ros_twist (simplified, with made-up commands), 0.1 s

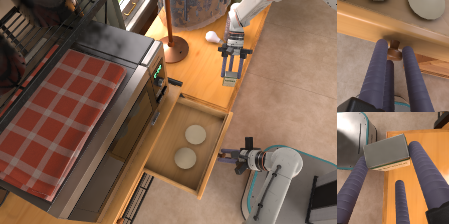R 553 -256 118, -17 64 -75, 73 59 34, 66. L 455 123 118, 72 0 -69, 35 -87 36, 28. Camera 481 425 1047, 25 -38 -89, -91 -42 -7

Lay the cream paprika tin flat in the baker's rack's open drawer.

right_twist: {linear: {x: 0.024, y: 0.116, z: 0.175}, angular: {x: 0.17, y: -0.65, z: 0.52}}
right_gripper: {position: 0.062}
left_twist: {linear: {x: 0.000, y: 0.000, z: 0.000}, angular: {x: 0.00, y: 0.00, z: 0.00}}
left_gripper: {position: 0.016}
